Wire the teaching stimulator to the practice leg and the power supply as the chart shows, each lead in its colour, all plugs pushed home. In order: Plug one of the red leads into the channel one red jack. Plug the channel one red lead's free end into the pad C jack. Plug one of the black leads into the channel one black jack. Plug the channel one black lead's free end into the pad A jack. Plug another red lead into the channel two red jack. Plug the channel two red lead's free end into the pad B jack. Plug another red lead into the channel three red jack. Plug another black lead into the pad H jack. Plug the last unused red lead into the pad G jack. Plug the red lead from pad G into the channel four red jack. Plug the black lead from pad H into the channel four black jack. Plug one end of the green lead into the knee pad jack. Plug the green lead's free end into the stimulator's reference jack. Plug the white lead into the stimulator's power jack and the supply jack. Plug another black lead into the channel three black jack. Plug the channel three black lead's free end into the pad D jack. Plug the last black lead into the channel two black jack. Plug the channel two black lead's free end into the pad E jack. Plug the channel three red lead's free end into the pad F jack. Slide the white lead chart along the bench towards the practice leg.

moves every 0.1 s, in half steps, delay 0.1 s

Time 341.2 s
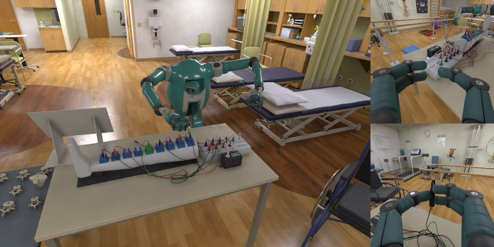C529 R500646496566506425425495434002t500489629i512508630m488509630e435625607 L624666611457528414411500545019t500519630i512483630m488483630e650612727

R384498517494518480500
R385506519496522474500
R389512519498524469500
R393516521498524464500
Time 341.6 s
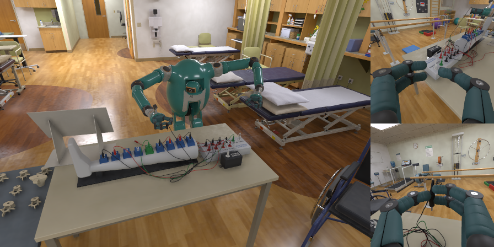C529 R474646500554494416417507445002t500489629i512508630m488509630e416634615 L624666611457528414411500545019t500519630i512483630m488483630e650612727

R395522522499526467500
R392526523499530473500
R395532522501532487500
R400540520503532503500
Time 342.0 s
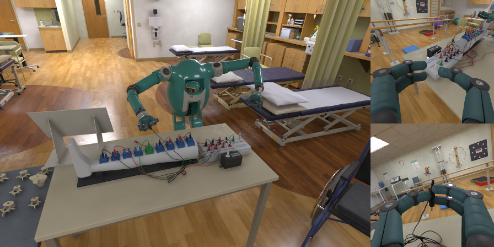C529 R450652504534485407411526463002t500489629i512508630m488509630e404646626 L624666611457528414411500545019t500519630i512483630m488483630e650612727

R419546515505530524500
R441556511507526540500
R458568506506520542500
R472580503505516533500
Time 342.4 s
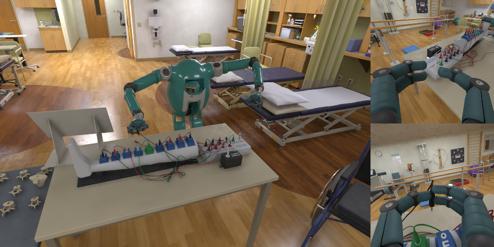C529 R433662507516492402402507483002t500489629i512508630m488509630e398644631 L624666611457528414411500545019t500519630i512483630m488483630e650612727

R484574502505510519500
R493556501502504510500
R499532502
R500510500
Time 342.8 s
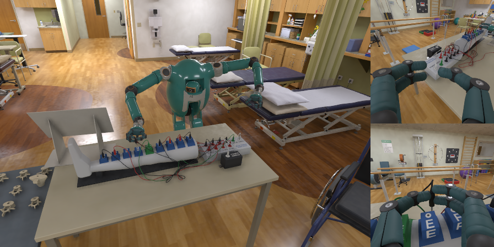C529 R430677508511497401401494489002t500489629i512508630m488509630e400649631 L624666611457528414411500545019t500519630i512483630m488483630e650612727

hold
hold
hold
hold
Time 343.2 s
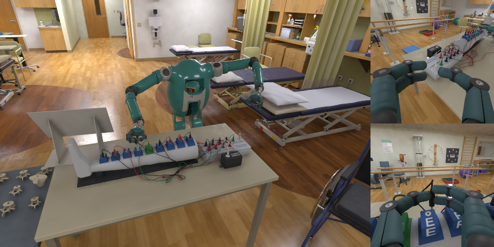C529 R430677508511497401401494489002t500489629i512508630m488509630e400650631 L624666611457528414411500545019t500519630i512483630m488483630e650612727

R510510487498500499500
R519520476
R514516482
hold
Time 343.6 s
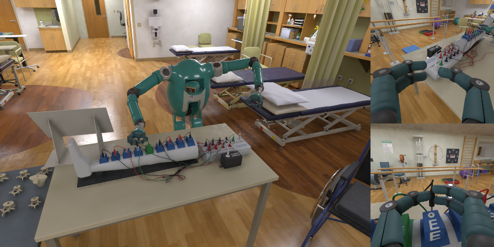C529 R433680504511496401401494489002t500489629i512508630m488509630e404654628 L625666611457528414411500545019t500519630i512483630m488483630e650612727

R500498500
R500500500
hold
hold
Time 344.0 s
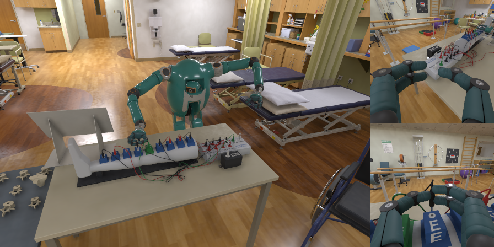C529 R433680504511496401401494489002t500489629i512508630m488509630e405654628 L624666611457528414411500545019t500519630i512483630m488483630e650612727

R499504502
R498508504502500501500
R498510504
R498510499502500501500
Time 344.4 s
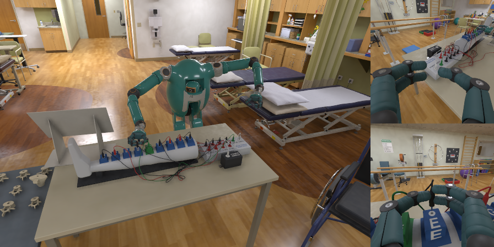C529 R433681505511497401401494489002t500489629i512508630m488509630e405654628 L624666611457528414411500545019t500519630i512483630m488483630e650612727

R499508497
R502506496
R502506496
R501508498
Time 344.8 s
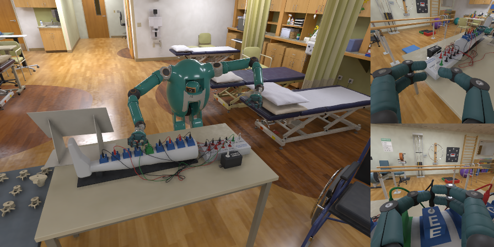C529 R433683504511497401401494489002t500489629i512508630m488509630e405655628 L624666611457528414411500545019t500519630i512483630m488483630e650612727

R500508500
R500510500
hold
hold
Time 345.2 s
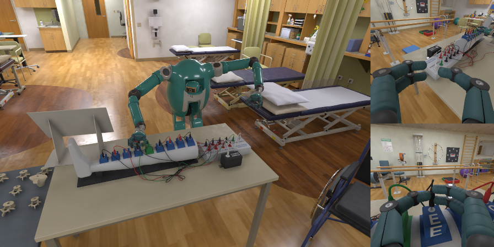C529 R433684504511497401401494489002t500489629i512508630m488509630e406656628 L624666611457528414411500545019t500519630i512483630m488483630e650612727

R500506500
hold
hold
R500510500
R499518502
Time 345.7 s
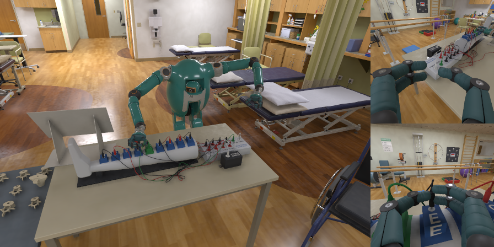C529 R433684504511497401401494489002t500489629i512508630m488509630e406656628 L624666611457528414411500545019t500519630i512483630m488483630e650612727

R499524502
R499530502
R499534502
R499536502
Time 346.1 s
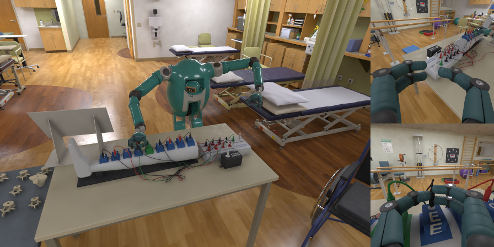C529 R433685504511496401401494489002t500489629i512508630m488509630e407657627 L625666612457528414411500545019t500519630i512483630m488483630e650612727

R500530500
hold
hold
hold
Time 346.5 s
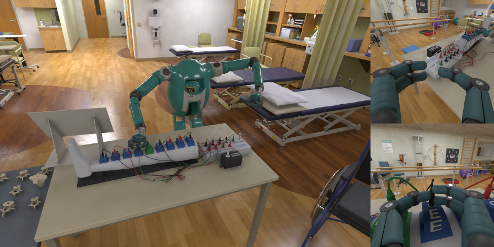C529 R433687504511495401401494490002t500489629i512508630m488509630e408658627 L625666612457528414411500545019t500519630i512483630m488483630e650613727

R499512497502500501500i500485491m500485491
R500520500504498502500t500512492i500491494m500490494
R500518500t500501498i500501498m500500498
R500514504t500493501i500508500m500507500
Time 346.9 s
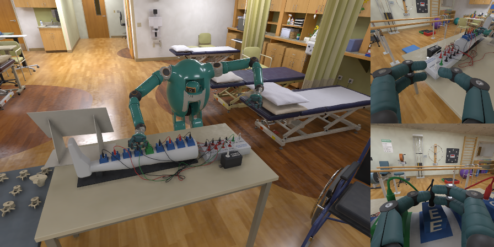C529 R433686504511496401401494489003t500489629i512508630m488509630e407658628 L625666612457528414411500545019t500519630i512483630m488483630e650613727

R497506523504500500500t500492501i500509501m500508500
R493494545504498500500t500493501i500509501m500508501
R490478572511492500500i500505501m500504501
R489476591522488501500t500499500i500501500m500501500
